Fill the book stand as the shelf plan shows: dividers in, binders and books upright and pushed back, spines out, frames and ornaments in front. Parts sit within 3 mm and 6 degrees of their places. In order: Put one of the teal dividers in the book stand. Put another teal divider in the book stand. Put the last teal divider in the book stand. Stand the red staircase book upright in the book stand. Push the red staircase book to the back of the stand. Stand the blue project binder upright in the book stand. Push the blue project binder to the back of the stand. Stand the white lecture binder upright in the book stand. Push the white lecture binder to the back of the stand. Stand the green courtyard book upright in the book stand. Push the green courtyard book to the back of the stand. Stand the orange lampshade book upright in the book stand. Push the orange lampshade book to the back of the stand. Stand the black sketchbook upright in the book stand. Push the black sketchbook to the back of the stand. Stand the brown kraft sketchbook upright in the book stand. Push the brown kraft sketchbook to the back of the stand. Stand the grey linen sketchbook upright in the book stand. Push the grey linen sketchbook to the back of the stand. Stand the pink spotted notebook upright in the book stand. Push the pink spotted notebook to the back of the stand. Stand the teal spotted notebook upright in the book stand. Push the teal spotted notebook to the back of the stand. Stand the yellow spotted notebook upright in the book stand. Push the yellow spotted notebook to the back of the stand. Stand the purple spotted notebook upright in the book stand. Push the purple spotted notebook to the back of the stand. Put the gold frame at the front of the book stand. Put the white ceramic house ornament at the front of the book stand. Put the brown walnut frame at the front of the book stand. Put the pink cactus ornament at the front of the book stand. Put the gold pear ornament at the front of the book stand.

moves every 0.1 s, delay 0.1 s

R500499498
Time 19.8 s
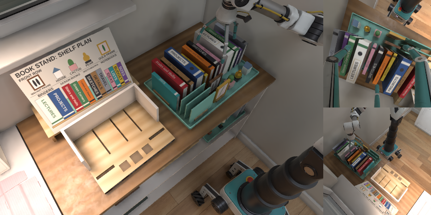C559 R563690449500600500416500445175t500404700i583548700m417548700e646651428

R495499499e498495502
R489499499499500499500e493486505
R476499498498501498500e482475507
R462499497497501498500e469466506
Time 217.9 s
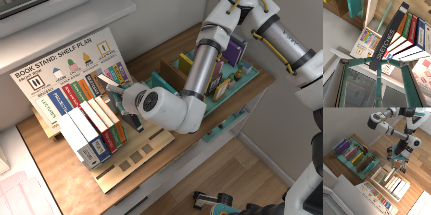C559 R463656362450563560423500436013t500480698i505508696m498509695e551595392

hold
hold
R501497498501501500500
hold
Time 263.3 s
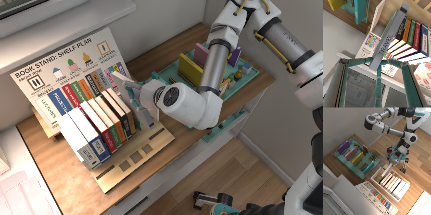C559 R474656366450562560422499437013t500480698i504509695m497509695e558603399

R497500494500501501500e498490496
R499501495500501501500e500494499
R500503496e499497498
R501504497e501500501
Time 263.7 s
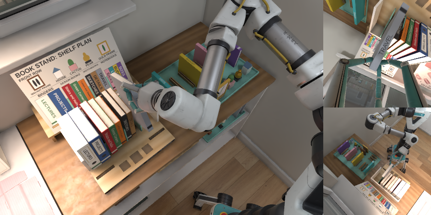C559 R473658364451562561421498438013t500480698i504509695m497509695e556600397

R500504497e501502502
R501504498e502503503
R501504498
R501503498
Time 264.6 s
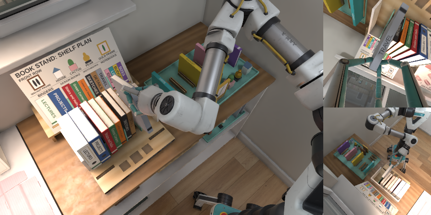C559 R473661364451562561421498438013t500480698i504509695m497509695e555601397

R502524498
R502535499
R502543499e496523502
R502546499e496525503
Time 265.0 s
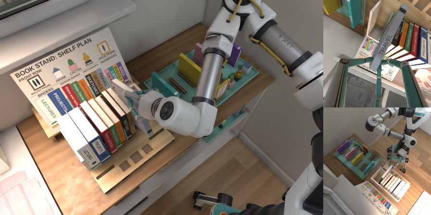C559 R473669364451562561421498438013t500480698i504509695m497509695e554606397

R503541499e497523502
R503533499e497519503
R502524499e498513501
R502516497
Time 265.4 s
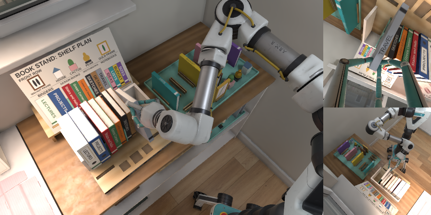C559 R474684365451562561421498438013t500480698i504509695m497509695e552614397

R504510494
R508505489
R514504482
R520505475
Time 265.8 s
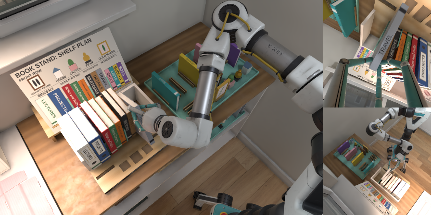C559 R474689364451562561421498438013t500480698i504509695m497509695e551616396

R523509471
R524511470
R524513470e485513487
R522513472
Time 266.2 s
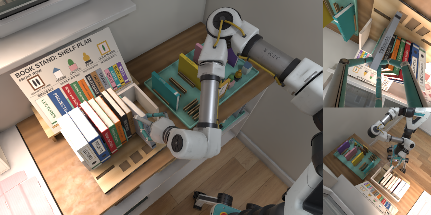C559 R482693354451562561421498438013t500480698i504509695m497509695e545622391

R518511477
R514509483m525478484
R509504490
hold
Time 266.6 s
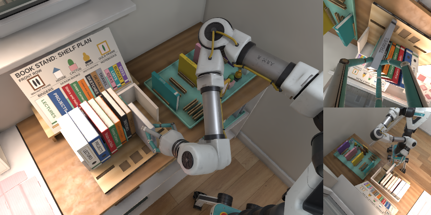C559 R488697347451562561421498438013t500480698i504509695m497509695e541625388

R502499498
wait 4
R500499499
hold
hold
R500500499t500486501i519505504m480504505
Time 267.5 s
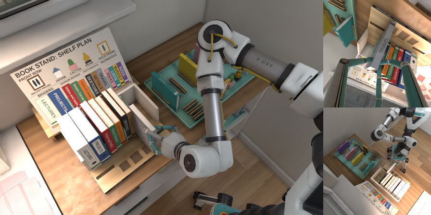C559 R489698346451562561421498438013t500480698i504509695m497509695e541626387

Rm479504505
R501499499t500485501i521505505m477504506
R501500499t500485500i517508502m482507502
Rt500490500i514508500m486508500
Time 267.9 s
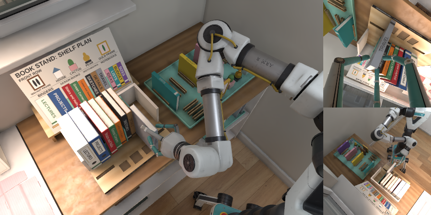C559 R489698347451562561421498438048t500465699i525514700m475513700e541626387

Rt500495500i510507499m490508499
Rt500500501i504503499
Ri501501500
hold
hold
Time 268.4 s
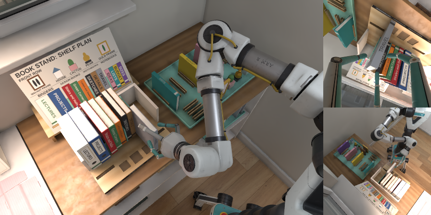C559 R489698347451562561421498438073t500457699i537521700m463522700e541626387

R505502494m501500500
R509506488
R517512479e488510486
R522519472499500501500e481507477
R523526472497503503500e479507474
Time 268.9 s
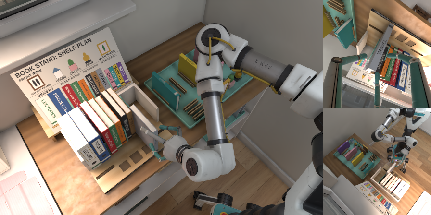C559 R492701342451562561421498438072t500457699i537521700m463522700e537629383

R520532477495507506500e482512476
R514536486492510510500e491522485
R509537493490512512500e500530494
R506538498489514514500e507536501
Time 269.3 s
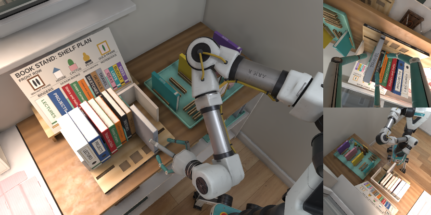C559 R498712335450562561417487445072t500457699i537521700m463522700e532636376

R505537499488514514500e510536502
R505535499489513513500e511533502
R504530500491510511500
R499521504494507508500
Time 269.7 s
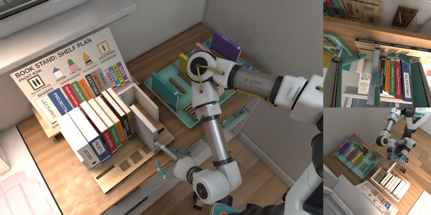C559 R500724335451562561413469461072t500457699i537521700m463522700e535645376

R493512509496504505500
R486505516
R480501522
R475499528m496502501e509481519
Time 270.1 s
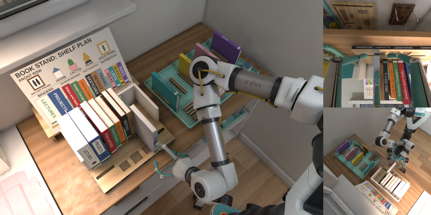C559 R498730338450562560414461468070t500457699i537521700m467520699e537649377

R474499530m494503501e509479519
R474498530m493503501e509479518
R476498528m493503501
R480498524m493503501
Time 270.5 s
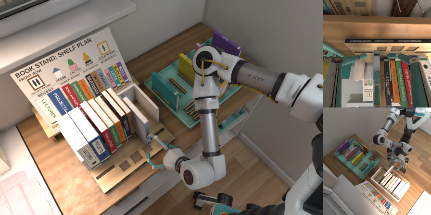C559 R490730348450562560414461469070t500457699i537521700m466520699e540643383

R485498518
R491498511m494504501
R495499505
hold
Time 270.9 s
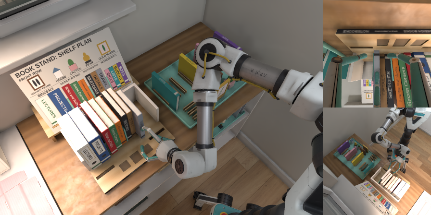C559 R484730355450562560414461469072t500457699i537521700m463521699e542640387

Rm495503501
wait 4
Rm496503500
hold
Rm497503500
hold
hold
R497499504m497502501
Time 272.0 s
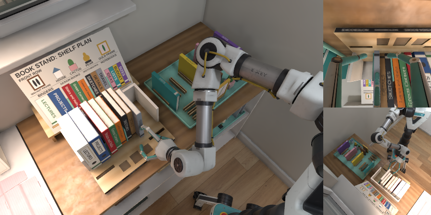C559 R483730355450562560414461469073t500457699i537521700m462522699e542640387

R493499508e507500507
R490499512m497502501e511504510
R489499513e512505510
R491499512e510504508
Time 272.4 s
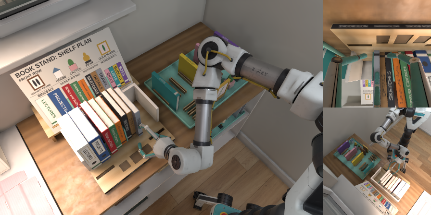C559 R481730358450562560414461469072t500457699i537521700m464521700e544640388

R493499509
hold
R498499502
Rm496503500
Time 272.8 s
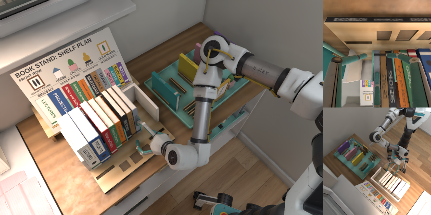C559 R479730361450562560414461469072t500457699i537521700m463521700e546641390

hold
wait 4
R504499495
R508496489
R512486483
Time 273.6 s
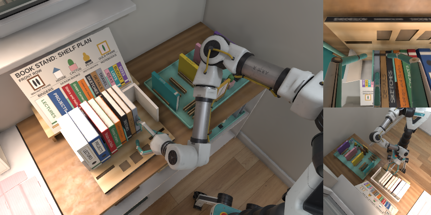C559 R479730360450562560414461469074t500457699i537521700m461523700e546641390

R514473480m502499500e497491500
R511457481m503498500e496481501
R506446483m503498500e497475503
R497440488e497471502
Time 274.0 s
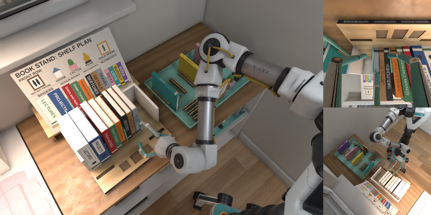C559 R483720354450562560414461468073t500457699i537521700m462522700e545639389

R489438492500501500500m501499500e498467503
R484438496e500465504
R486438498501501500500e501465503
R497438499502501500500e500457500
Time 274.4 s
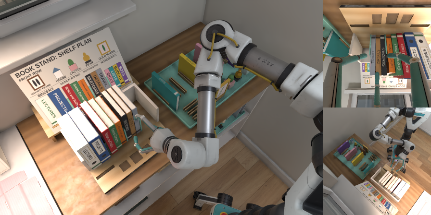C559 R479699352450562560414460469072t500457699i537521700m463521700e544628390

R509439498504502501500e500443496
R517445498505502502500e501436492
R520453498505502502500e504438492
R517464499e507453494
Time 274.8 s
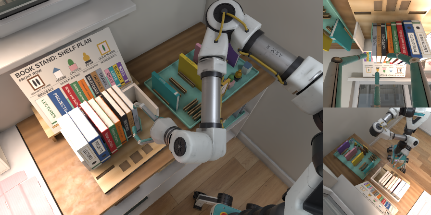C559 R482679352450559563414460469072t500457699i537521700m463521700e544610389

R512474499e507465494
R506485499501501500500e505479497
hold
hold
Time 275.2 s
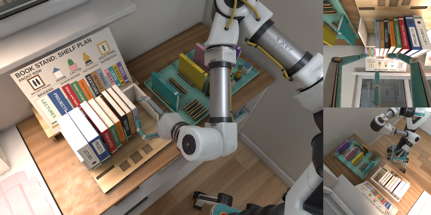C559 R486671352450557565414460469072t500457699i537521700m463521700e545596386

hold
R501499498 B499500501
B491502511
B478506528
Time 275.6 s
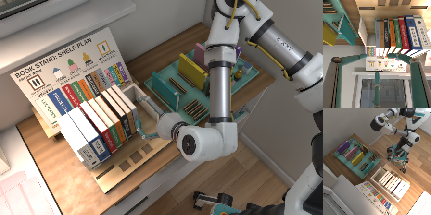C559 R485671351449557564414461468072t500457699i537521700m463521700e545595385

B467509544
B462511550
B465511546
B475507532
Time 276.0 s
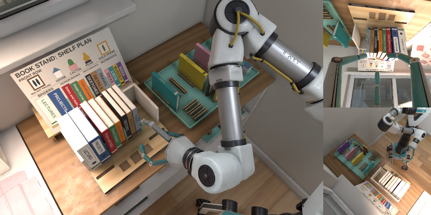C559 R489670324441557557419461456072t500457699i537521700m463521700e542595366

B489502514
hold
hold
hold
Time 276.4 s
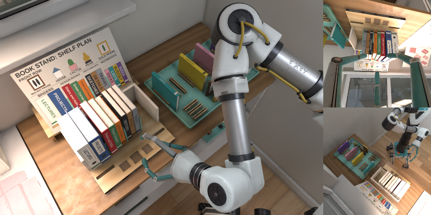C559 R490671320440557556420461454072t500457699i537521700m463521700e543596365

hold
hold
hold
hold
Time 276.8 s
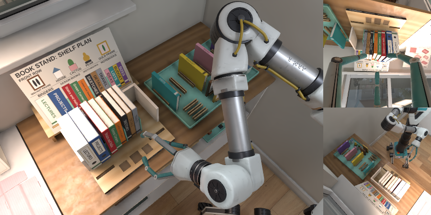C559 R490671321440557555420461454072t500457699i537521700m463521700e543595364

hold
hold
R501499500
R499499505499500499500t500506500i495497500m506497500
R496500513498500498500t500512500i490494500m510494500
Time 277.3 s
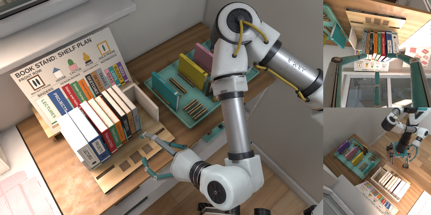C559 R490671321440557556420461454072t500457699i537521700m463521700e543595364

R492503527497501496500t500512500i489494500m511494500
R489507540495501494500t500512500i489494500m510494500
R488510552494501492500t500505499i494496498m507496498e544506549
R489512560493500491500t500516495i480488493m520488493e552508551
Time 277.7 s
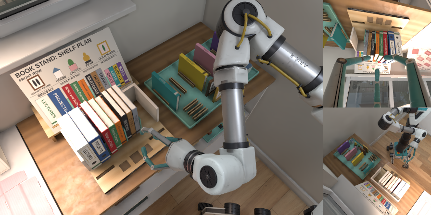C559 R487673331444563553418463457040t500474699i523514700m477514700e553597377

R493514564492499491500t500502500i498498500m503498500e557514550
R497515565492499491500t500510498i488493497m511493497e559527549
R503515565493498491500t500494503i509505504m491505504e561531545
R508515565493498491500t500494502e562526538
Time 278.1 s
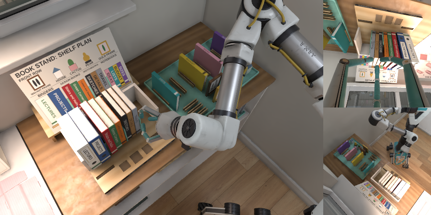C559 R485678350450572548414468459020t500482698i514507697m487507697e567601390

R514514564494497492500e565521533
R520514562494496492500m497502500
R525513561495495493500
R528512560495495493500
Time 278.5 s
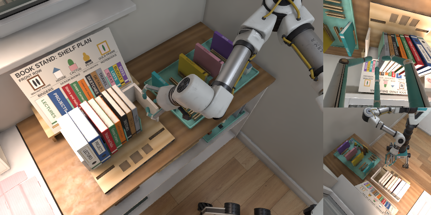C559 R490685375458582539413475458035t500476700i521512700m479512700e594611404

R532512558496494493500
R534511557496494493500
R536510556496494493500
R537510556497494493500
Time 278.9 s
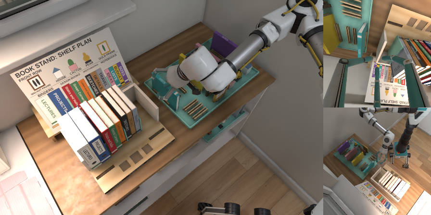C559 R501690395462587531414480453035t500476700i521512700m479512699e615619408

R538510556497494493500
R538509555497494494500
R538509555497494494500
R538508555498494493500
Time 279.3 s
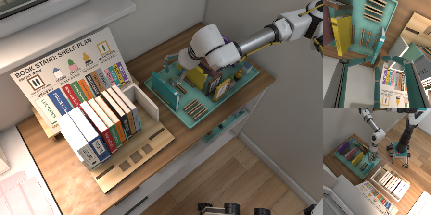C559 R514694415467591525416484448035t500476700i521512700m479512699e630625407

R537508556498494493500
R536507557498495492500
R535507558497495492500
R533507558497495492500
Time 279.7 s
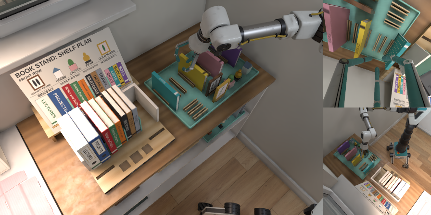C559 R525697432473594520419489443035t500476700i521512700m479512699e637627406

R532507559498496493500
R530507559498496493500
R529508558498496492500
R527510556498497492500
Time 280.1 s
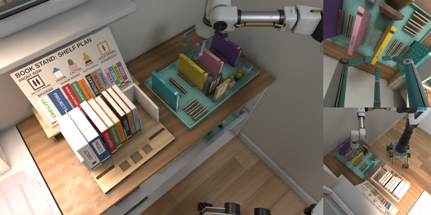C559 R537701453480597515421494439035t500476700i521512700m479512699e637627406

R523511548498497493500
R518511539499498495500
R513510526500499496500
R509509516
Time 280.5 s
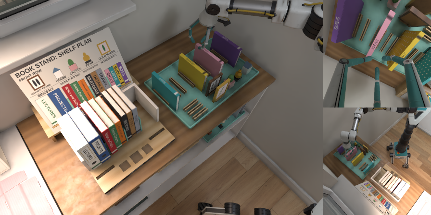C559 R545705471488599511423498436035t500476700i521512700m479512699e629624407

R506507509
R503505504500500499500
R502503501
hold
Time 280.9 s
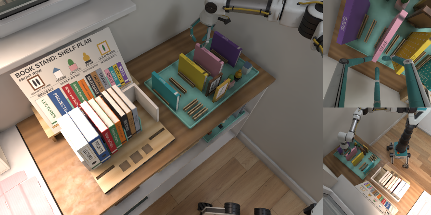C559 R547708476490599511424500436035t500476700i521512700m479512699e625624407

hold
hold
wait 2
R501497497
R501497496
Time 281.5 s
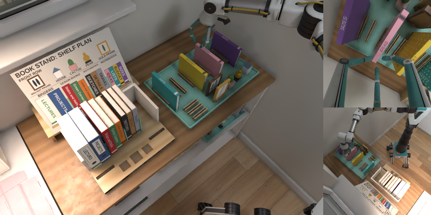C559 R547709476491599511424500435035t500476700i521512700m479512699e625623407

hold
hold
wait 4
R501502498501500500500
R501507498
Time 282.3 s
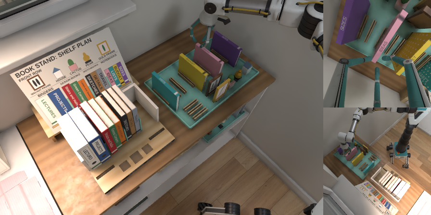C559 R547709475491599511424500435035t500476700i521512700m479512699e625624407

R502512498
R501516498501499500500
R501517498
R501518498
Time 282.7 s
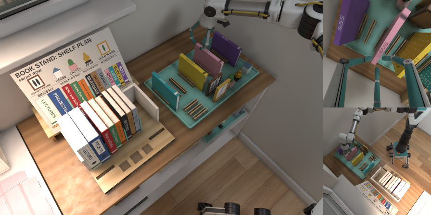C559 R547713476491599512424501435035t500476700i521512700m479512699e625624407

R501516498
R501513498
R501507498
hold
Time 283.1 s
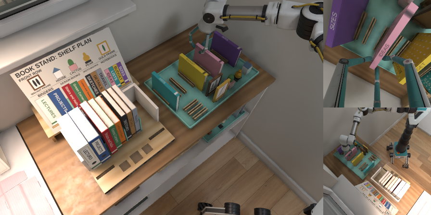C559 R547720475491599512424501435035t500476700i521512700m479512699e623624408

R502500498
hold
hold
hold
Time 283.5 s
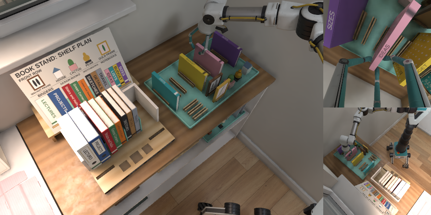C559 R547720476491599512424501435035t500476700i521512700m479512699e623625408

Rt500506500i494497500m505497500
Rt500511500i489494500m509495500
Rt500511500m510494500
Rt500508496i489493495m510494496
Rt500521490i476483486m523484487
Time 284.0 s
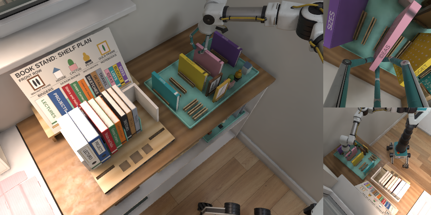C559 R548720476491599512424501435021t500482701i513509701m487509700e623625408

Rt500533484i466476478m534477479
Rt500535484i473477483m527477483
Rt500537484i475475484m525476485
Rt500534486i476473484m524474485
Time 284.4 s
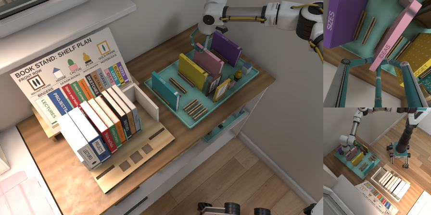C559 R548721476491599512424501435010t500483698i504508696m496508695e623625408

hold
Ri476472484m523473484
hold
Rt500535485i478472484m522473485
hold
R501497498i479472485m521473485
R501496498
Rt500536484i481471485m519473485
hold
